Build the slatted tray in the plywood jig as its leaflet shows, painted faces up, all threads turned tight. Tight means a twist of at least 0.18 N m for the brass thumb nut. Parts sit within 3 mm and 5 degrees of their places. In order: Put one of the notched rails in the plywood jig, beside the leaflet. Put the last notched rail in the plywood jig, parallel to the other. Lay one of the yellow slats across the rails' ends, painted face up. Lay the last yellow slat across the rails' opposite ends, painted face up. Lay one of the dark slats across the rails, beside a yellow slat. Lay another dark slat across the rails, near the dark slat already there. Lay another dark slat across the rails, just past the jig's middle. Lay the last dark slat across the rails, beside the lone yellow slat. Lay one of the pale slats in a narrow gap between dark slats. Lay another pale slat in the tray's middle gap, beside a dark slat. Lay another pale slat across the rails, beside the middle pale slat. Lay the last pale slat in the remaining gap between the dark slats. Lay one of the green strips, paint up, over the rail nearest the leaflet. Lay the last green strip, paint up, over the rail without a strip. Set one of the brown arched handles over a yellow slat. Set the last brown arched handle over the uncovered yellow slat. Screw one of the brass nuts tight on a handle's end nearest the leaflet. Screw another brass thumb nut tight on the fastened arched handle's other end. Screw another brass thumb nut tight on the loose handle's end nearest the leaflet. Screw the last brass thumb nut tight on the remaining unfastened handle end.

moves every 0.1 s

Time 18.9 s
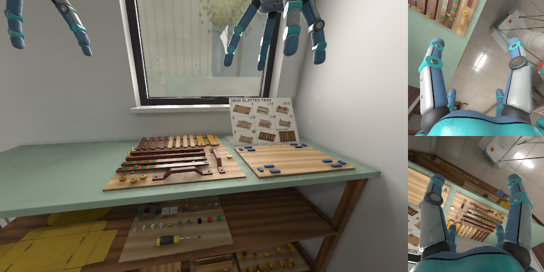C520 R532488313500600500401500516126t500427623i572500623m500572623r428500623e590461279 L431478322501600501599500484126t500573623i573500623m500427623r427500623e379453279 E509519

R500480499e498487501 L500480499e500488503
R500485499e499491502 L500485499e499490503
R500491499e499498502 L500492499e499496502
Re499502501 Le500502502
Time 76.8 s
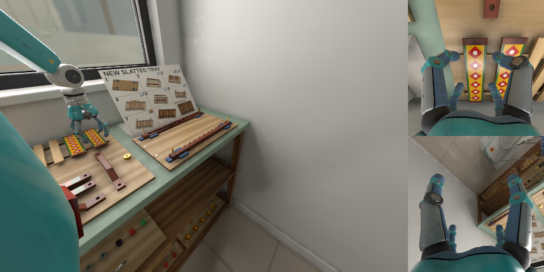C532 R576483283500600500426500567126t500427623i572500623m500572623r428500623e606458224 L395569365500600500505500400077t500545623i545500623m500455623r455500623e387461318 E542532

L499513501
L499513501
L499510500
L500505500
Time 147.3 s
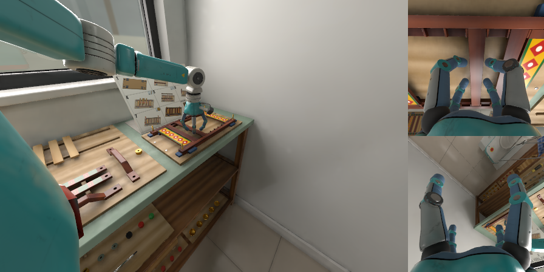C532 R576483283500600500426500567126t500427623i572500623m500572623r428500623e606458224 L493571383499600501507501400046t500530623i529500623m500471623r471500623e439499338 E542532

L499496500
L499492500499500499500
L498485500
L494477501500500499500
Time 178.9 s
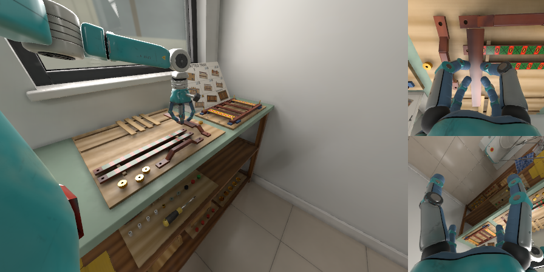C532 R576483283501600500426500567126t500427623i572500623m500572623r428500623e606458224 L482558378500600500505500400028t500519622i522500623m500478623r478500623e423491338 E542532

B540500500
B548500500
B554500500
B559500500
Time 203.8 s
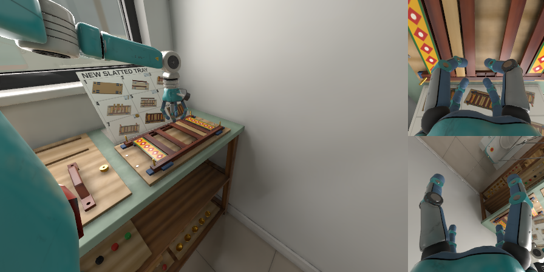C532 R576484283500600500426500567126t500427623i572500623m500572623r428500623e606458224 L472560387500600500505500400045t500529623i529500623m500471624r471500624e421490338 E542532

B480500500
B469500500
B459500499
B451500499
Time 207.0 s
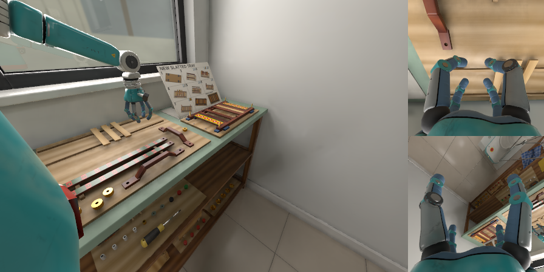C532 R576483283500600500426500567126t500427623i572500623m500572623r428500623e606458224 L432560386500600500505500400046t500530623i530500623m500470624r470500624e399479329 E542532

L436503498
L447509498
L461514498
L479515499
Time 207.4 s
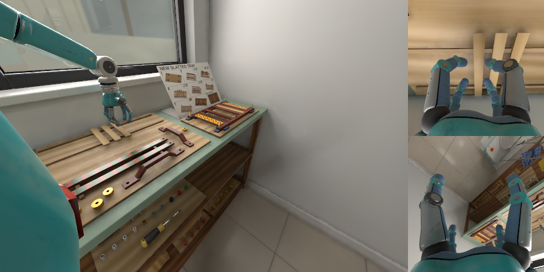C532 R576483283500600500426500567126t500427623i572500623m500572623r428500623e606458224 L411564386500600500505500400046t500530623i530500623m500470624r470500624e392477324 E542532

L493512499
L499506499
hold
hold
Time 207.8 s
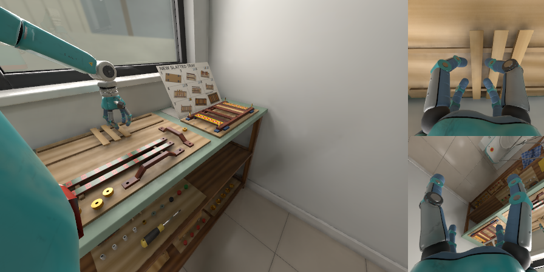C532 R576483283500600500426500567126t500427623i572500623m500572623r428500623e606458224 L411567386500600500505500400046t500530623i530500623m500470624r470500624e393479324 E542532

hold
L500501500
L499503501
L498506501
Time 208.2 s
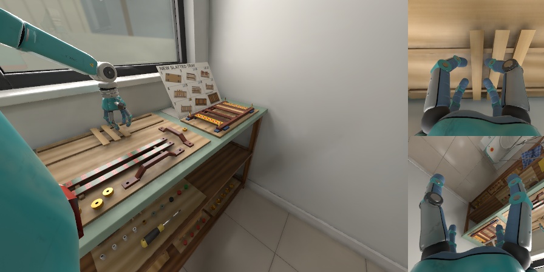C532 R576483283500600500426500567126t500427623i572500623m500572623r428500623e606458224 L411568386500600500505500400046t500530623i530500623m500470624r470500624e393480324 E542532

L497509501
L497511500
L498511500500499500500
L499507500
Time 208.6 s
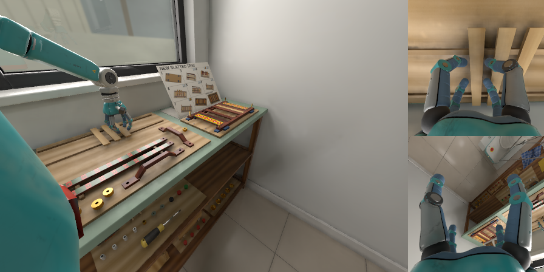C532 R576483283500600500426500567126t500427623i572500623m500572623r428500623e606458224 L410573386500600500506500400046t500530623i530500623m500470624r470500624e394484325 E542532

L500504500
hold
L499500499
hold
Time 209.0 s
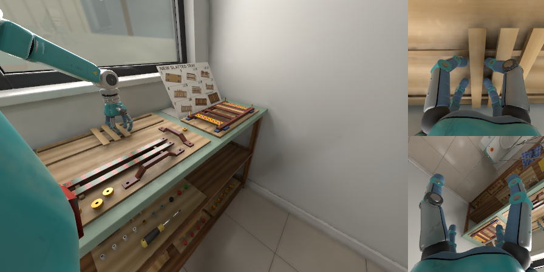C532 R576483283500600500426500567126t500427623i572500623m500572623r428500623e606458224 L410574386500600500506500400046t500530623i530500623m500470624r470500624e395485325 E542532

hold
Lt500495500i495500500m500505500r506500500
Lm500506500
Lt500495500i494500500m500506500r507500500
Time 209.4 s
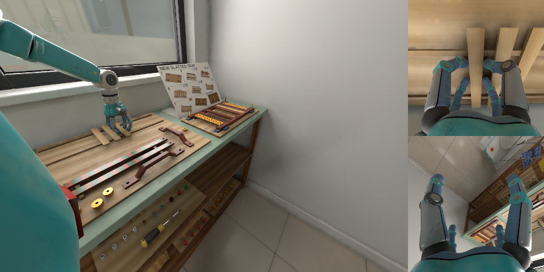C532 R576483283500600500426500567126t500427623i572500623m500572623r428500623e606458224 L410574386500600500506500400038t500526623i526500623m500474624r474500624e394485325 E542532

Lt500495500i494500500m500506500r507500500
Lt500494499i499500499m500502499r502500499
Lt500496498i494500497m500507497r507500497
Lt500493497i488500495m500513495r513500494
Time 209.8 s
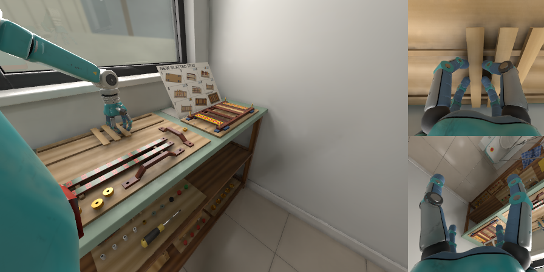C532 R576483283500600500426500567126t500427623i572500623m500572623r428500623e606458224 L410574386500600500506500400034t500523623i525500623m500475624r476500624e394485325 E542532

Lt500490495i483500493m500517492r517500492
L500497499m500516493r516500493
L500492499t500491496
L501486500m500515494
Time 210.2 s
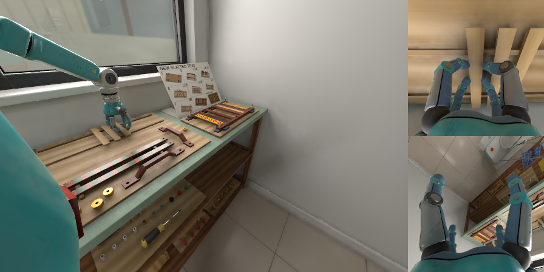C532 R576483283500600500426500567126t500427623i572500623m500572623r428500623e606458224 L410572386500600500506500400032t500522622i523500623m500477623r478500623e394484325 E542532

L505475499
L514466499
L533467497
L553475495
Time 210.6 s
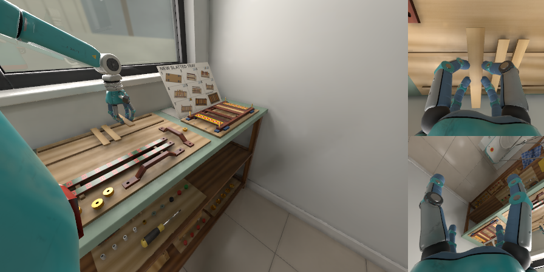C532 R576483283500600500426500567126t500427623i572500623m500572623r428500623e606458224 L420560385500600500506500400032t500522622i523500623m500477623r478500623e393476325 E542532

L564486494
L568494494
L570498494
L570499494
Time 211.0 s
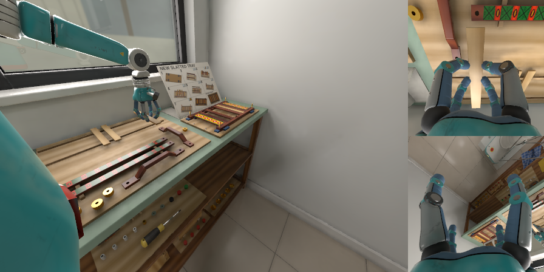C532 R576483283500600500426500567126t500427623i572500623m500572623r428500623e606458224 L449558382500600500506500400032t500522622i523500623m500477623r478500623e401480330 E542532

L568499493501500500500
L565499494
L555499494
L545499495
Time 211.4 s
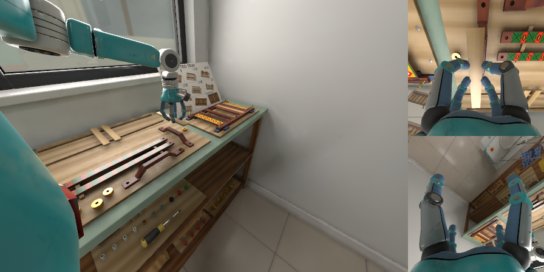C532 R576483283500600500426500567126t500427623i572500623m500572623r428500623e606458224 L475558380500600500506500400032t500522622i523500623m500477623r478500623e416488337 E542532

L530498497
L518498498
L508498498
hold
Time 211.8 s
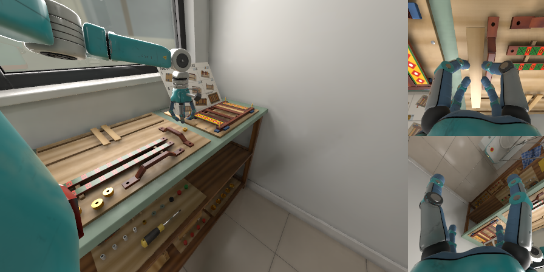C532 R576483283500600500426500567126t500427623i572500623m500572623r428500623e606458224 L482558379500600500506500400032t500522622i523500623m500477623r478500623e423491338 E542532

hold
hold
L498499500 B502500499
B511500499
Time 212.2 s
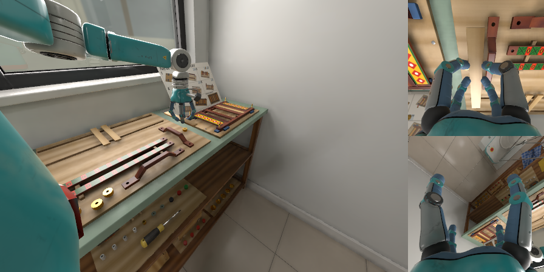C532 R576483283501600500426500567126t500427623i572500623m500572623r428500623e606458224 L482558379500600500506500400032t500522622i523500623m500477623r478500623e423491338 E542532

B523500499
B534500499
B545500499
B554500500
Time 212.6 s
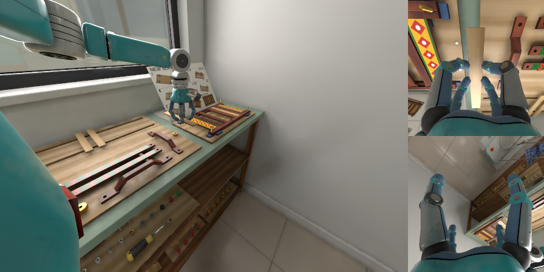C532 R576483283501600500426500567126t500427623i572500623m500572623r428500623e604458222 L482558379500600500506500400032t500522622i523500623m500477623r478500623e421491336 E542532

B560500500
B564500500
B565500500
B564500500
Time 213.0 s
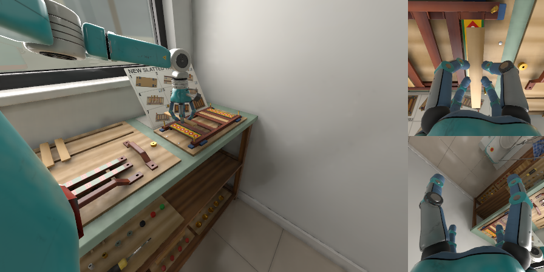C532 R576483283500600500426500567126t500427623i572500623m500572623r428500623e603458221 L482558379500600500506500400032t500522622i523500623m500477623r478500623e421491336 E542532

B560500500
B553500500
B545500500
B535500500
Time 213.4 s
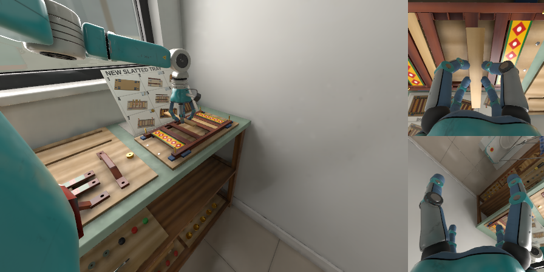C532 R576483283500600500426500567126t500427623i572500623m500572623r428500623e604458222 L482558379500600500506500400032t500522622i523500623m500477623r478500623e421490336 E542532

B522500500
B510500500
L498497497
Li485499494m501515494r515499494
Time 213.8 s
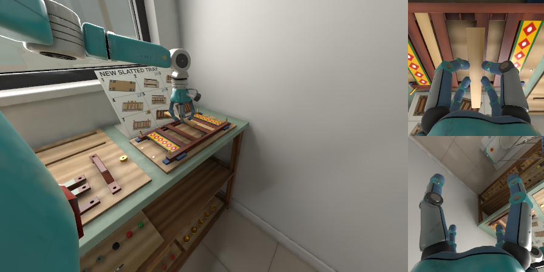C532 R576483283500600500426500567126t500427623i572500623m500572623r428500623e606458224 L482558379500600500506500400032t500522622i523500623m500477623r478500623e423491338 E542532

hold
hold
hold
hold
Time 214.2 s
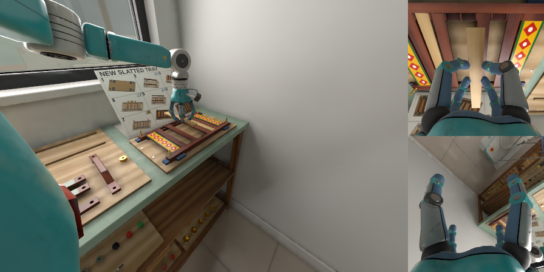C532 R576483283500600500426500567126t500427623i572500623m500572623r428500623e606458224 L482558379500600500506500400032t500522622i523500623m500477623r478500623e423491338 E542532

hold
hold
hold
L504498501
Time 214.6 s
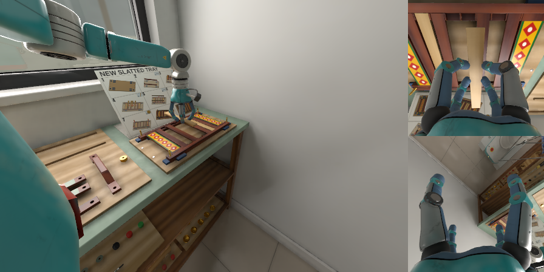C532 R576483283500600500426500567126t500427623i572500623m500572623r428500623e606458224 L482558379500600500506500400032t500522622i523500623m500477623r478500623e423491338 E542532

L509499504i485499494m501515494r515499494
L519501508i485499494m501515494r515499494
L525504511i485499494m501515494r515499494
L521513509i485499494m501515494r515499494
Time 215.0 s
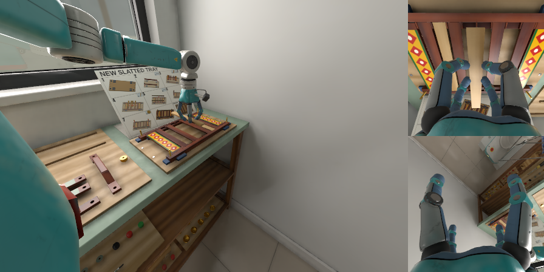C532 R576483283500600500426500567126t500427623i572500623m500572623r428500623e606458224 L489559383500600500506500400032t500522622i523500623m500477623r478500623e432493340 E542532

L513522505i485499494m501515494r515499494
L505521501i485499494m501515494r515499494
L501513500i485499494m501515494r515499494
L499505499i485499494m501515494r515499494
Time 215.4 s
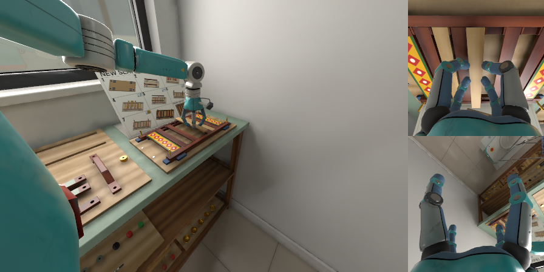C532 R576483283500600500426500567126t500427623i572500623m500572623r428500623e606458224 L493568384500600500506500400032t500522622i523500623m500477623r478500623e438497339 E542532

L499501499i485499494m501515494r515499494
Li485499494m501515494r515499494
Li485499494m501515494r514499494
Li485499494m501515494r514498494
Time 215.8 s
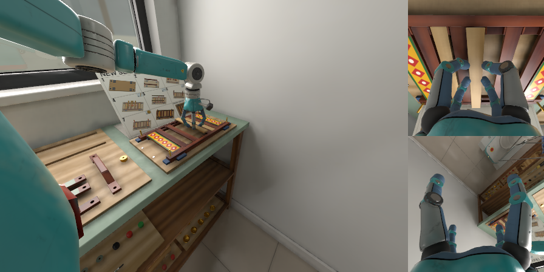C532 R576483283500600500426500567126t500427623i572500623m500572623r428500623e606458224 L493568384500600500506500400032t500522622i523500623m500477623r478500623e438497339 E542532

L499500499i485498494m501515494r514498494
L498503499500501500500i485498494m501515494r515498494
L498504499i485498494m501515494r515498494
L499504500i485498494m501515494r514498494
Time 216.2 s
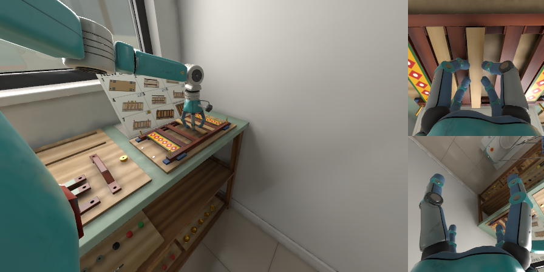C532 R576483283500600500426500567126t500427623i572500623m500572623r428500623e606458224 L492570384500600500505500400032t500522622i523500623m500477623r478500623e438498339 E542532

L500503500i485498494m501515494r514498494
L501501501i485498494m501515494r514498494
L500500500i485498494m501515494r514498494
L498500498i485498494m501515494r514498494
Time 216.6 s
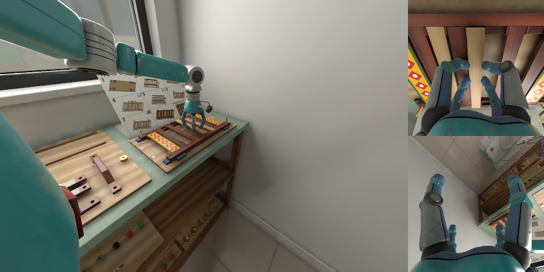C532 R576483283500600500426500567126t500427623i572500623m500572623r428500623e606458224 L493570384500600500505500400032t500522622i523500623m500477623r478500623e439499339 E542532

L498500497t500491496i485498494m501515494r514498494
L500500497i485498494m501515494r514498494
L501500498499500499500i485498494m501515494r514498494
L502500499i485498494m501515494r514498494
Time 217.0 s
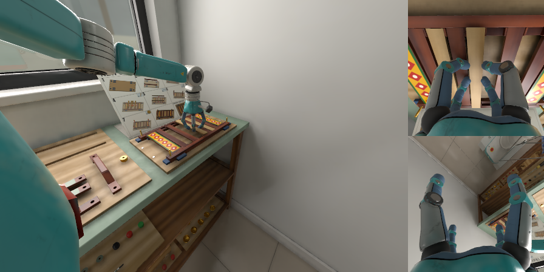C532 R576483283500600500426500567126t500427623i572500623m500572623r428500623e606458224 L493570384501600500505500400032t500522622i523500623m500477623r478500623e438499339 E542532

Li485498494m501515494r514498494
L499500498i485498494m501515494r514498494
L498500498i485498494m501515494r514498494
L498500500i485498494m501515494r514498494
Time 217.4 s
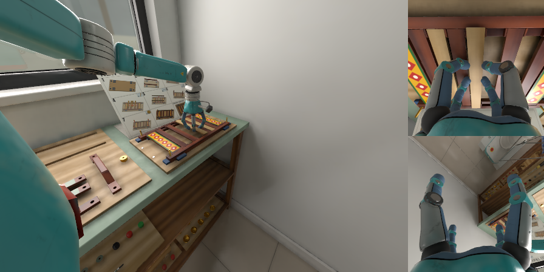C532 R576483283500600500426500567126t500427623i572500623m500572623r428500623e606458224 L493570384501600500505500400032t500522622i523500623m500477623r478500623e438499339 E542532

Li485498494m501515494r514498494
Li485498494m501514494r514498494
Li485498494m501514494r514498494
Li485498494m501514494r514498494
Li485498494m501514494r514498494
L499500500i485498494m501514494r514498494
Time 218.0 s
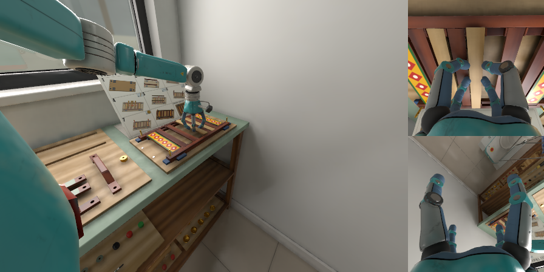C532 R576483283500600500426500567126t500427623i572500623m500572623r428500623e606458224 L493570384501600500505500400032t500522622i523500623m500477622r478500623e438499339 E542532

L500500500499500499500i485498494m501514494r514498494
L500500499i485498494m501514494r514498494
L498500497i485498493m501514494r514498494
L498500498i485498494m501514495r514498494
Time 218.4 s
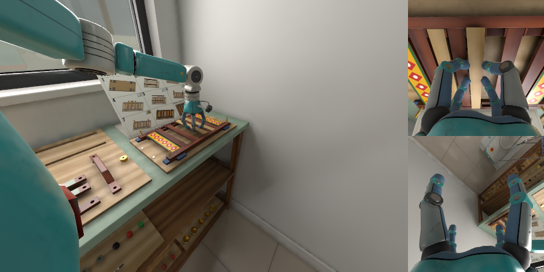C532 R576483283500600500426500567126t500427623i572500623m500572623r428500623e606458224 L493570384502600499505499400032t500522622i523500622m500477622r478500623e438499338 E542532

L499500501i485498494m501514495r514498495
Li485498494m501514495r514498495
L498500499i485498494m501514495r514498494
Li485498494m501514495r515498494
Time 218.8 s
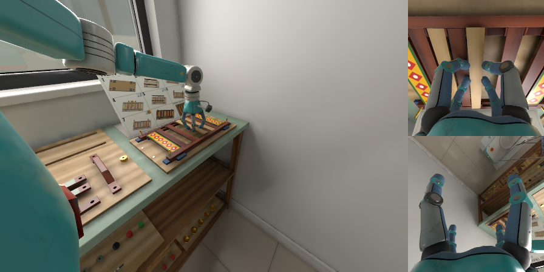C532 R576483283500600500426500567126t500427623i572500623m500572623r428500623e606458224 L493570384502600499505499400032t500522622i523500622m500477622r477500623e438499339 E542532

L498500499500500501500i485498494m501514495r515498494
L499500499501500502500i485498494m501514495r515498494
Li485498494m501514495r515498494
Li485498494m501514495r515498494
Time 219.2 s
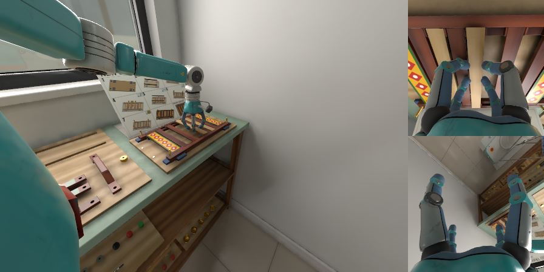C532 R576483283500600500426500567126t500427623i572500623m500572623r428500623e606458224 L493570384501600500505500400032t500522622i523500622m500477623r477500623e438499339 E542532

Li485498494m501514495r515498494
Li485498494m501514495r515498494
L499499500i485498494m501514494r515498494
L499498500i485498494m501514494r515498494
L499495499i485498494m501514494r515498494
L499492499i485498494m501514495r515498494
L499492500i485498494m501514494r515498494
Li485498494m501515494r515498494
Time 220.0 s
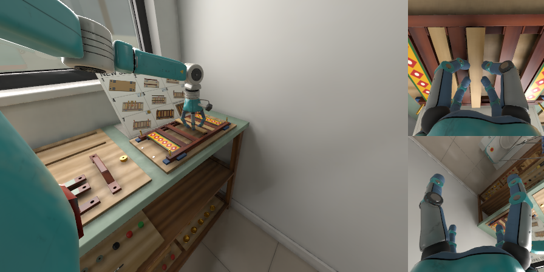C532 R576483283500600500426500567126t500427623i572500623m500572623r428500623e606458224 L492569384500600500505500400032t500522622i523500623m500477623r478500623e438498339 E542532

Li485498494m501515494r515498494
Li485498494m501515494r515498494
Li485498494m501515494r515498494
L500500499i485498494m501515494r515498494
L499501500i485498494m501515494r515498494
L499503500500499501500i485498494m501515494r515498494
